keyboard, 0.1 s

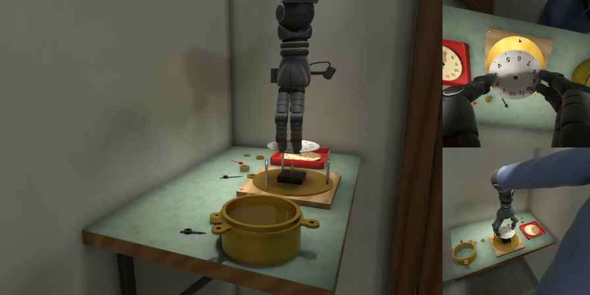R 157 158 731, 0 100 0, -33 0 -95, 84, tips 0 -53 176, 15 53 178, -15 53 178. Base. Camera 279, -1 23 97, 100 3 0

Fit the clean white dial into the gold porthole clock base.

> a1 f5 x15
